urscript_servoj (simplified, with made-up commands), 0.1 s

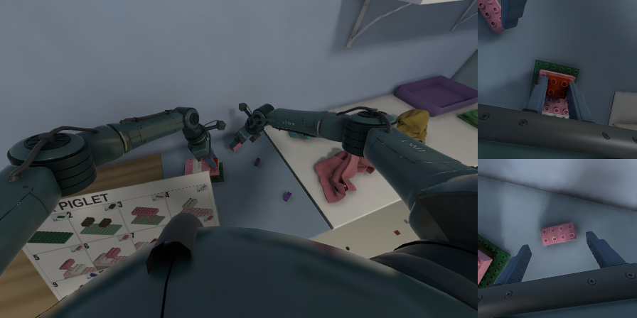R joints 67 28 -90 57 -100 40 -4, 648 -172 819, 42 28 -86, 55 -83 0, 87. L joints 77 0 -105 45 105 -61 -58, 548 -40 838, -5 -27 -96, -99 15 1, 30. Torso joints 441. Base. Head -15 50. Camera 104 -20 1365, 62 -17 -77, -26 -97 0
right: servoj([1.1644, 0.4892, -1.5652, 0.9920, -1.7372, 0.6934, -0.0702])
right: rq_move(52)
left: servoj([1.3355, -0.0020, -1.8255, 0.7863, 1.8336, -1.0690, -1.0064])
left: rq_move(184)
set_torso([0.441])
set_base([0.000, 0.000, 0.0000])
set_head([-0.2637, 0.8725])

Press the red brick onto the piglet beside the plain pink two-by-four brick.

left: servoj([1.3231, -0.0078, -1.8243, 0.7704, 1.8292, -1.0634, -1.0160])
left: rq_move(252)
set_base([0.000, 0.000, 0.0002])
set_head([-0.2614, 0.8702])
